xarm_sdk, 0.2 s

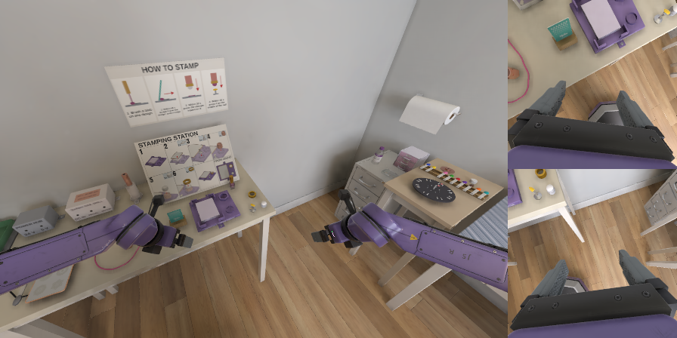R 483 -245 934, 48 10 -87, 30 -95 6, 94. L 468 248 920, 40 -9 -91, -21 -98 0, 94. Base. Camera 136 -1 1464, 78 -1 -62, -1 -100 0
right.set_servo_cartesian([483.0, -244.9, 933.6, 176.4, -29.2, 19.3])
right.set_gripper_position(850)
left.set_servo_cartesian([467.5, 248.4, 919.6, 180.0, -24.1, -12.1])
left.set_gripper_position(850)
base.move(0.0, 0.0, 0.0)

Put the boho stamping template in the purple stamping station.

right.set_servo_cartesian([468.1, -248.6, 920.0, 179.8, -23.8, 12.2])
left.set_servo_cartesian([467.6, 248.6, 919.5, 180.0, -24.1, -12.0])
